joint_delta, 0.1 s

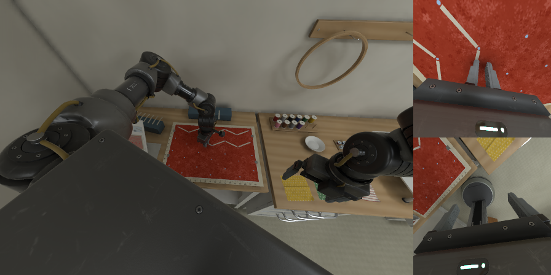R joints 107 23 -93 141 -80 12 -151, 353 -154 1109, 0 0 -100, 0 -100 0, 110. L joints 80 32 -121 96 -55 -11 64, 466 265 826, -2 0 -100, -100 -2 2, 16. Torso joints 836. Base. Head 32 56. Camera 108 38 1520, 47 30 -83, 53 -85 0

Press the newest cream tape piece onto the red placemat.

R501498500498500501500500 L501495498503491491510501 B500500500
